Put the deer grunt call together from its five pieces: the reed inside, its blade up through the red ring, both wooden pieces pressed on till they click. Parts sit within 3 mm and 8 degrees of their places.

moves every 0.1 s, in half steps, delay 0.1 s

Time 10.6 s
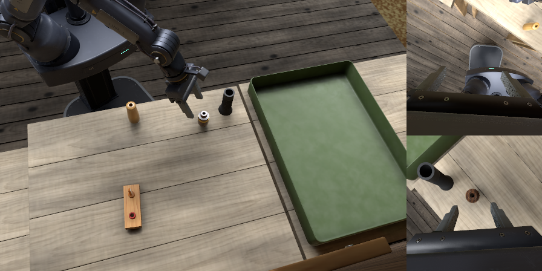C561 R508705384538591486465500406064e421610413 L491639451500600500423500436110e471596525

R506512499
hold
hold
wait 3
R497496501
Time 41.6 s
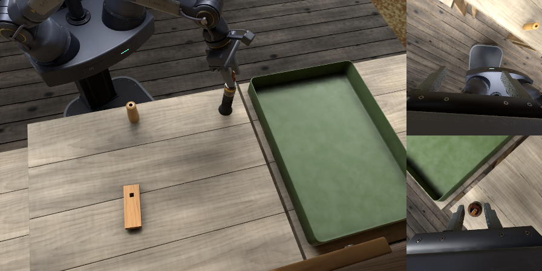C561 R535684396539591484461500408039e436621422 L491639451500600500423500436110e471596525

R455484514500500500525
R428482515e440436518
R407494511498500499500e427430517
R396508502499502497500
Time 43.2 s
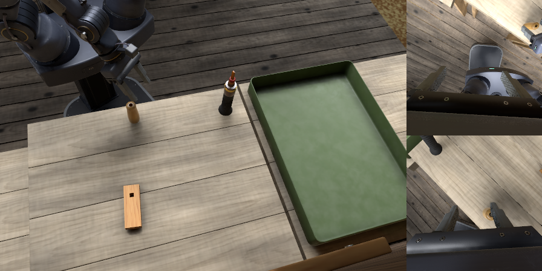C561 R464697391544587479457500410064e384593423 L491639451500600500423500436110e472596525

R440538485
R466534490498502499500
R488524492
R499514497
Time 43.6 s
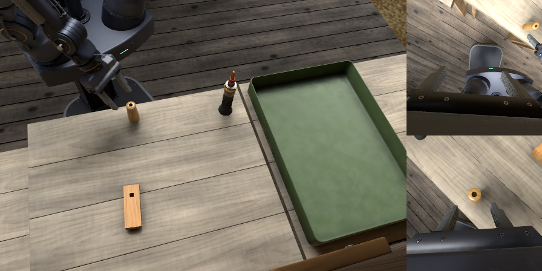C561 R452705388545586478456500410064e380593421 L491639451500600500423500436110e472596525

hold
hold
hold
hold
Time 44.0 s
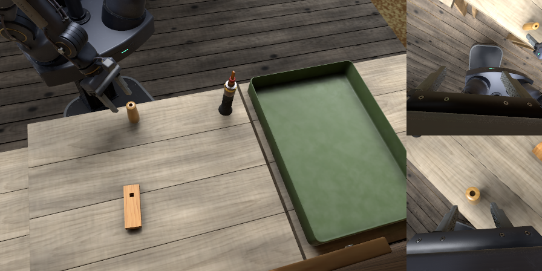C561 R452706388545586478456500410064e383593420 L491639451500600500423500436110e472596525

hold
R501498503
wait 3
R509520494
R521542490
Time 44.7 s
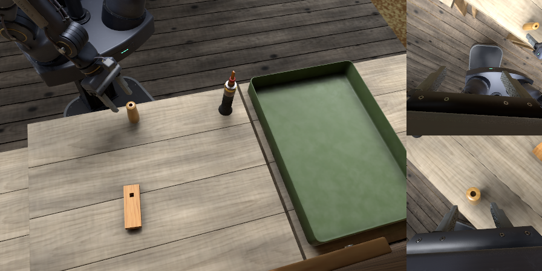C561 R452707388545586477456500410064e385593420 L491639451500600500423500436110e472596525

R529558485
R530560486
R524548489
R516534494
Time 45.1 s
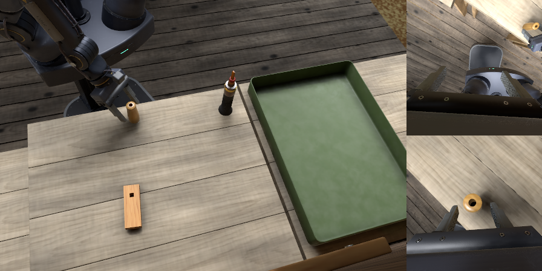C561 R458717385545587477456500410064e398598416 L491639451500600500423500436110e472596525

R507516497
hold
hold
R499498502500500500460
R500498500500500500460
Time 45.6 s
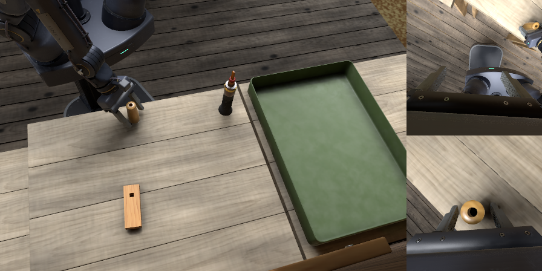C561 R460722384545586477456500410064e404600414 L491639451500600500423500436110e471596525

R500498500500500500460
R497498501500500500460
R497500501500500500460
R497500501500500500466
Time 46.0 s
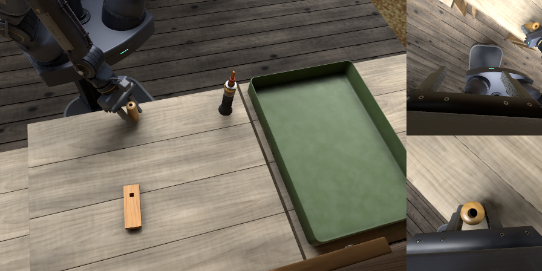C561 R460722384545587478456500410035e404600414 L491639451500600500423500436110e471596525

hold
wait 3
R499474502
R505448503
R518426505
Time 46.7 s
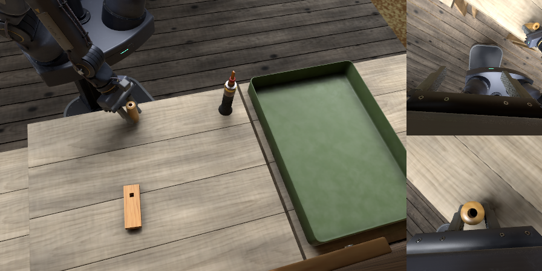C561 R460719384545587478456500410034e399598415 L491640451500600500423500436110e471596525

R536418507
R561416509500498500500
R578424512
R588428515500496500500
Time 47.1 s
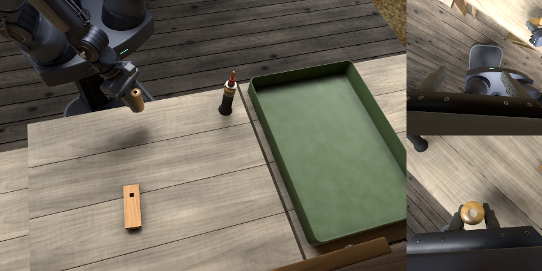C561 R468704385545587478456500410034e393595418 L491639451500600500423500436110e471596525

R590430516501494498500
R590434516499494497500
R592434517498494499500
R595438519498494499500
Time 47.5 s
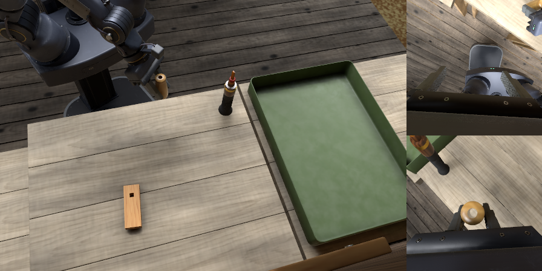C561 R486690388546587480459500409034e397596420 L491639451500600500423500436110e472596525

R594442516500494500500
R597444516501494498500
R596448514499494497500
R599450517499494497500
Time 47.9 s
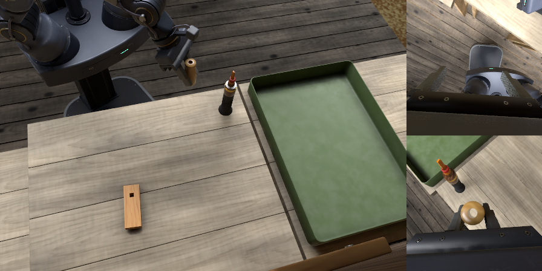C561 R507678391546587481463500407034e408600420 L491639451500600500423500436110e471596525

R601454518498494499500
R589464513500494500500
R575474513
R552488508499498497500
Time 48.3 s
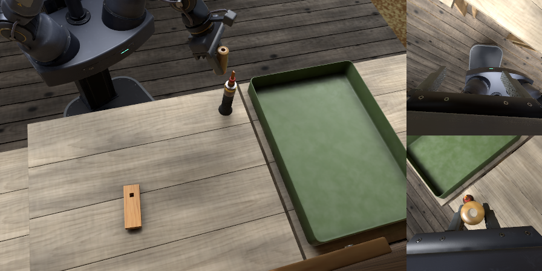C561 R527669395546587483467499406034e423609421 L491639451500600500423500436110e471596525

R530500505499498497500
R511504502
R502500501
hold
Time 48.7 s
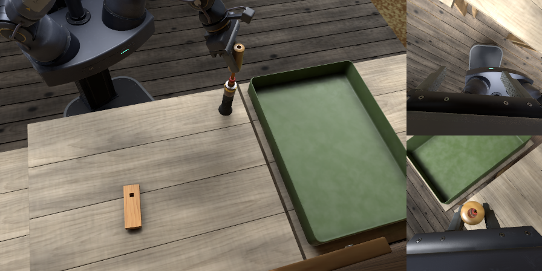C561 R535669396547587484468500405034e431616421 L491639451500600500423500436110e471596525

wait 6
R496498499
hold
hold
hold
R496516499
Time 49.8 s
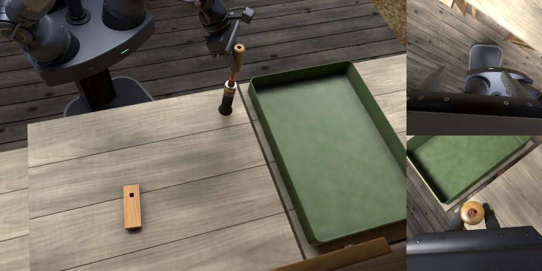C561 R535669396547587484468500405034e431616421 L491639451500600500423500436110e471596525

R496534499
R496544499
R497542501
R497536501
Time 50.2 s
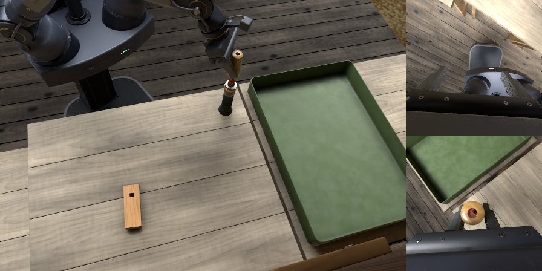C561 R535676396547587484468500405034e431616421 L491639451500600500423500436110e471596525

R497526501
R497522501
R497520501
R497520501
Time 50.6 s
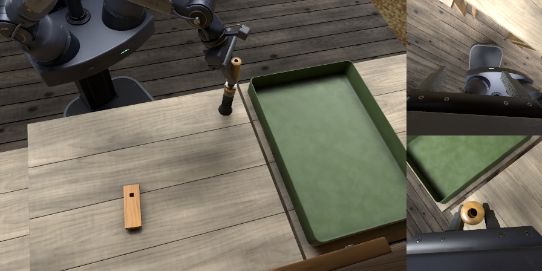C561 R535682396547587484468500405034e432617421 L491639451500600500423500436110e471596525

R496516499
R496510499
hold
R497502501
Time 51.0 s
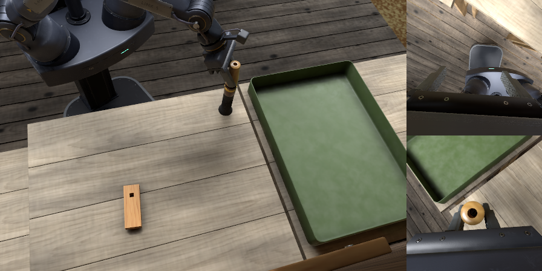C561 R535685396548586484468500405034e432617420 L491639451500600500423500436110e471596525

hold
R497504501
R497510501
R497518501
R496522499501500503500
R496522499
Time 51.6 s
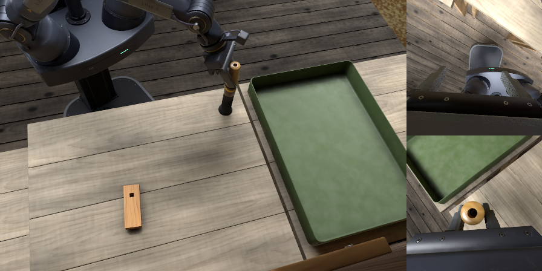C561 R535686396548586484468500405034e432617420 L491639451500600500423500436110e471596525

R496526499
R496528499501500506500
R496524499
hold
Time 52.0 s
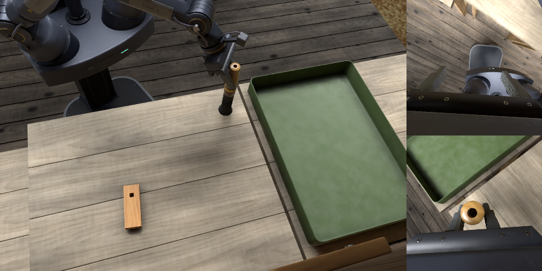C561 R535687396548586484468500405034e433618420 L491639451500600500423500436110e472596525

R496516499501500503500
R496506499
R496496499499500502500
R496488499
R494484501
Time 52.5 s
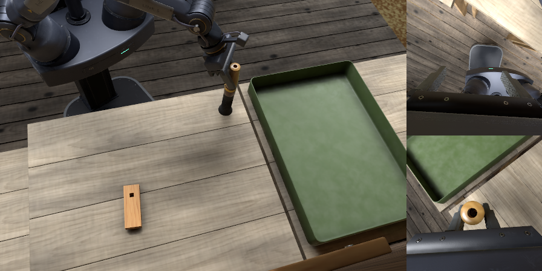C561 R535687396547587484468500405034e432618420 L491640451500600500423500436110e471596525

hold
R497492501
hold
hold
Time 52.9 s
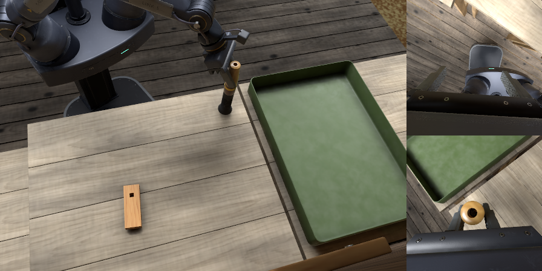C561 R535685396547587484468499405034e432617421 L491639451500600500423500436110e471596525

hold
R496502502501500498500
R497508501
R497510501
R497508501500500500523
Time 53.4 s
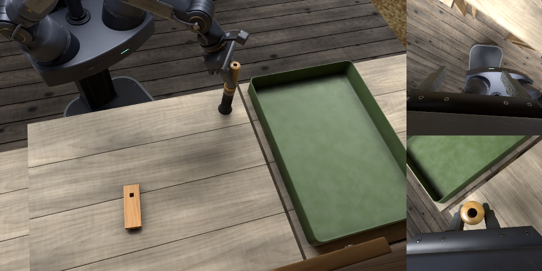C561 R535686396548586484468500405034e432617420 L491639451500600500423500436110e471596525

hold
hold
hold
R497500501
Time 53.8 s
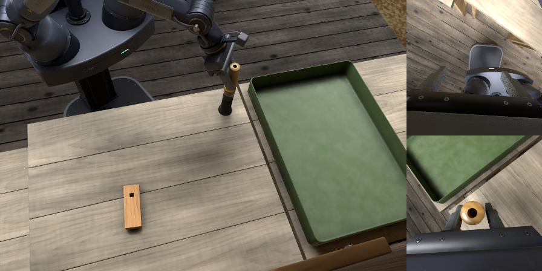C561 R535687396548586484468500405051e432618420 L491639451500600500423500436110e471596525

hold
hold
hold
R476486508
R452470514
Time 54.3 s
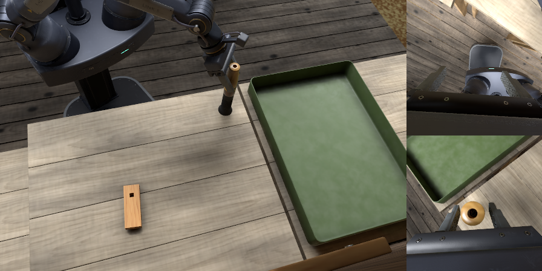C561 R535687396548586484468500405057e432618420 L491639451500600500423500436110e471596525

R431448522
R420438524
R423434524
R436442521500500500500
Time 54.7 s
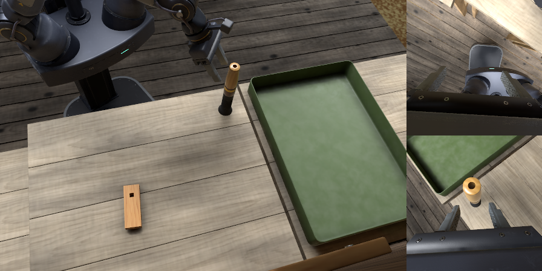C561 R523678400548586484468500405057e420607423 L491639451500600500423500436110e471596525

R454456515
R469470511
R483486504
hold
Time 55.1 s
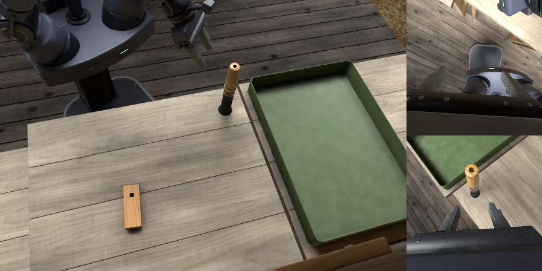C561 R513669403548586484468500405057e409600425 L491639451500600500423500436110e471596525

hold
hold
hold
hold
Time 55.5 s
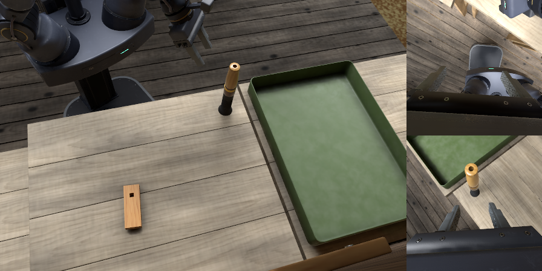C561 R513669403548586484468500405057e409600425 L491639451500600500423500436110e471596525

hold
hold
hold
hold
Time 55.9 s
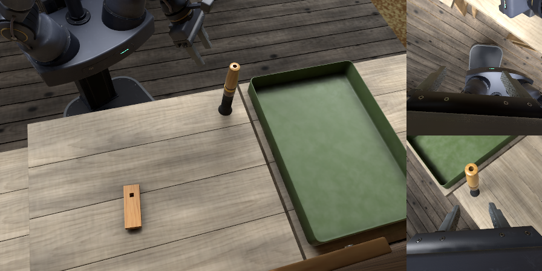C561 R513669403548586484468500405057e409600425 L491639451500600500423500436110e471596525

done
